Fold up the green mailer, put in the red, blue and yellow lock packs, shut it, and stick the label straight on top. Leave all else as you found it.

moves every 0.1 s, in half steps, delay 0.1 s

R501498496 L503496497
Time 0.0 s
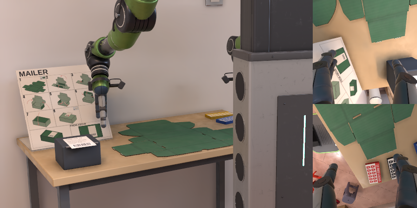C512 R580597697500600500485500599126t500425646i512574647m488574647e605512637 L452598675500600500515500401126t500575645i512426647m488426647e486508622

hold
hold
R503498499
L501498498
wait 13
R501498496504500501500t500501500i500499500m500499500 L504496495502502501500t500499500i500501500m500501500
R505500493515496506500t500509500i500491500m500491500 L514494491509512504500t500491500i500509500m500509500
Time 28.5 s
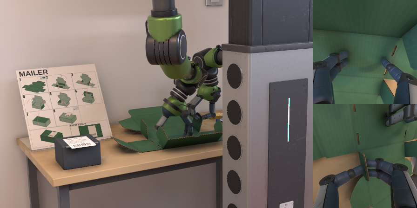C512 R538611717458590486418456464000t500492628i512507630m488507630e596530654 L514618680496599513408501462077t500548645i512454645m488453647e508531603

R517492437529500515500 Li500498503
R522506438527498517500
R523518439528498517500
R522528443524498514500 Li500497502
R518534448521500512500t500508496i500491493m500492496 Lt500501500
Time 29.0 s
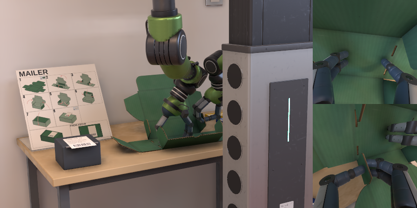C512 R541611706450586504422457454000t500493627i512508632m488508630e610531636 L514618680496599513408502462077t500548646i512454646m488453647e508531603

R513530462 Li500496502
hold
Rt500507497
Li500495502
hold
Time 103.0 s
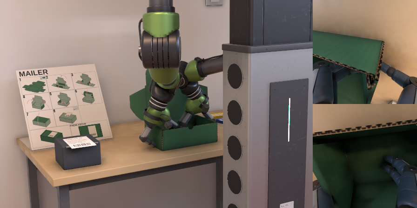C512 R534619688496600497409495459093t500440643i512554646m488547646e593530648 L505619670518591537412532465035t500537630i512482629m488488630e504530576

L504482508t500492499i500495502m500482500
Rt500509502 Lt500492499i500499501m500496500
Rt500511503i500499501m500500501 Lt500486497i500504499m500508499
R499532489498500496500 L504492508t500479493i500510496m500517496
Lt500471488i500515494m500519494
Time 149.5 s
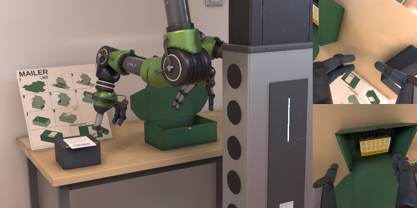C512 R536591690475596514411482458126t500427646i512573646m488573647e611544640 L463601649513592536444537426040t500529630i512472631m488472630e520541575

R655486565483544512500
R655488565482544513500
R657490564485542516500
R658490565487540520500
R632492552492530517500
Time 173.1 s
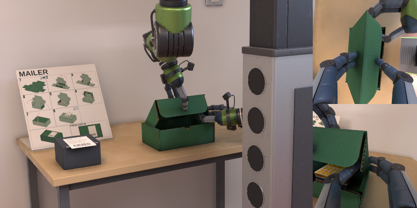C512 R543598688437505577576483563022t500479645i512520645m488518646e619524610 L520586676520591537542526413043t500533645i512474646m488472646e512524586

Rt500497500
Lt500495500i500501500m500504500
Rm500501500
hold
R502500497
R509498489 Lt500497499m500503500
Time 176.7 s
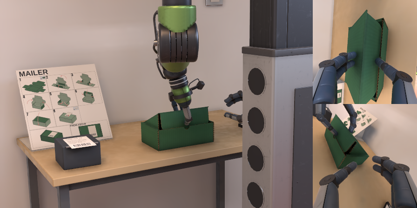C512 R564594687410518539518434573036t500473645i512525646m488526646e612524607 L522596672506576565535560428045t500533646i512472646m488469647e514525565

Li500502500
Lt500497499m500507499
Lt500496500m500508499
Lt500497500m500507499
L502496494487496497500t500499500i500501500m500503500
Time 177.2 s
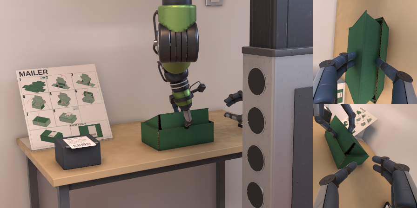C512 R564594687410518539518434573036t500473645i512525646m488526646e612524607 L522597672505574567534562429044t500532645i512473647m488469647e514524563

L503490490471494495500t500501500i500499500m500499500
L506490487457488499500t500502500i500498500m500498500
L508494486451484507500t500504500i500496500m500497500
L514506486451478520500t500505500i500495500m500496500
L517516485453478529500t500509500i500487500m500492499
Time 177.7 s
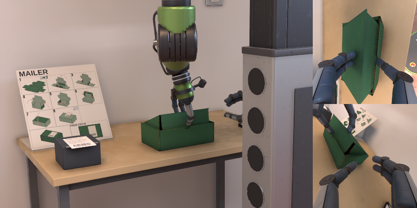C512 R564594687410518539518434573036t500473645i512525646m488526646e612524607 L523596670501587550539546420050t500534645i512469647m488465647e514525570

L515524484465482528500t500507500i500487500m500493499
L511530486i500488500m500494499
L506536487493496509500
L503538490500498503500
L501534493m500501500
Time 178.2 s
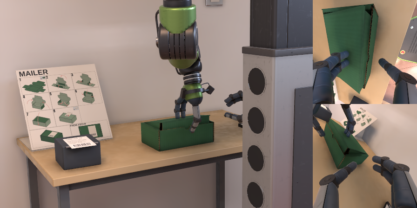C512 R564594687410518539518435573036t500473645i512525646m488526646e612524607 L525601667484593533541537416070t500542645i512455646m488455646e515524580

L499528494i500501500m500502500
Li500502500m500503500
L500510497500500500500i500503500m500504500
Li500504500m500505500
Li500505500m500506501
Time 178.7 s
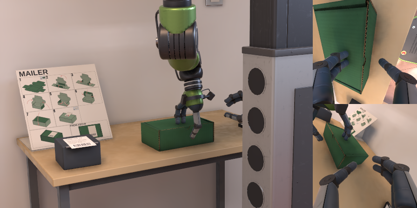C512 R564594687410518539518435573036t500473645i512525646m488526646e612524607 L525605666483593534541538417070t500542645i512454646m488455646e516524580

Li500506500
Li500506500m500507501
Li500506500
L499482494500500500500t500493500i500507500m500508500
L493438487503500500500t500488500i500512500m500512500
L474402474510500503500t500488500i500512500m500512500
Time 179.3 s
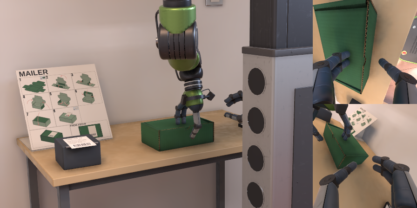C512 R564594687410518539518434573036t500473645i512525646m488526646e612524607 L525605666483593534541538417065t500541645i512459646m488458647e516524580

L437396457522498510500t500488500i500512500m500512500
L402414440535496517500t500495500i500511500m500512500
L375434429542496521500t500495500i500505500m500506500
L382450434541496522500t500496500i500505500m500505500
L417468454529498515500t500495499m500503499
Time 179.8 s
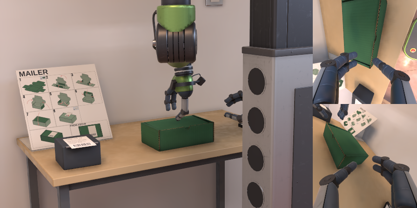C512 R564594687410518539518434573036t500473645i512525646m488526646e612524607 L512588659477585547539553424034t500527646i512475647m488475647e514524560

Lt500498500i500501500m500502500
L485494493506500505500i500501500
L496498499
hold
hold
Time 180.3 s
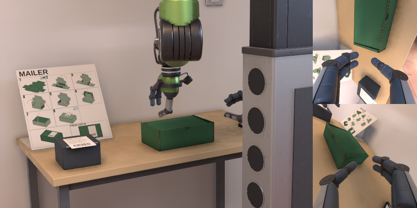C512 R564594687410518539518434573036t500473645i512525646m488526646e612524607 L501584653471577557535564432029t500523645i512477646m488478647e515522548

hold
B499502500
B495511500
B488525500
B482539500
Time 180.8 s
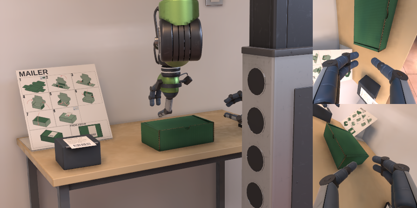C512 R563594686410518539518435573036t500473645i512525646m488526646e611524606 L501584652470577557535564432029t500523645i512478646m488478647e514522546

B478547500
B476551501
B477549501
B481541500
B487528500
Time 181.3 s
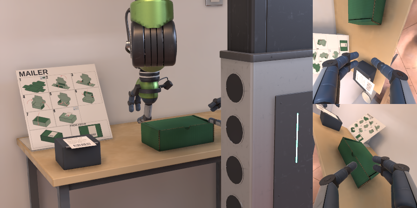C512 R546593664410518539518434573036t500473645i512525646m488526646e595524585 L483584630471576557535564432029t500523645i512478646m488478647e498522525

B493513500
hold
hold
hold
hold
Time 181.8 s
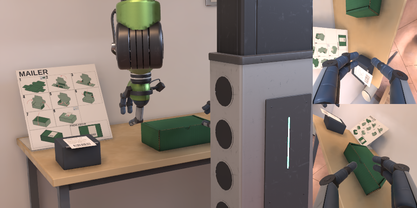C512 R542594659410518539518435573036t500473645i512525646m488526646e590524579 L479584625470577557535564432029t500523645i512478646m488478647e493522519

hold
hold
hold
hold
hold
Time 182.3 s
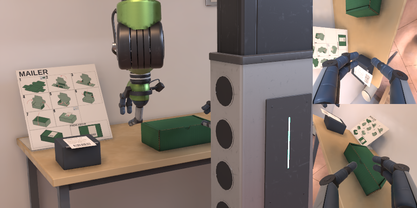C512 R541594659410518539518434573036t500473645i512525646m488526646e590524579 L479584624471577557535564432029t500523645i512478646m488478647e493522519

R498498519510484488500 L482502465514494514500
R490494535522468476500 L459506429528490525500
R484490552530456465500 L436512400541486535500
R482490555534452461500 L423518398544486538500
R482488557534450458500 L412534409542486537500
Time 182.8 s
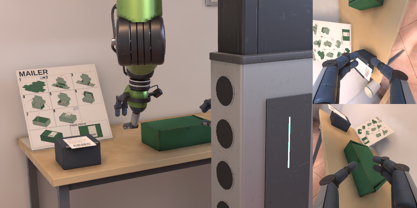C512 R540594663407524529502427569036t500473645i512525646m488526646e591525584 L474585617460566563531575441029t500523645i512478646m488478647e493518507

R482488560534450458500 L405550427538486533500
R482490560534450458500 L405570455532488528500
R482490560534450461500 L415578478522490523500
R482490560534450461500 L441562494514492514500
R481490559534450461500 L467536499507496508500
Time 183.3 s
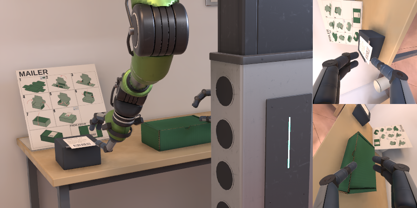C512 R537592674412546505460419543036t500473645i512525646m488526646e590525598 L455595604443539572517592464029t500523645i512478646m488478647e504513499

R479490558535450459500 L487514497
R478488557535450459500
R479488555535450459500
R479488555535450459500
R479490555534450458500
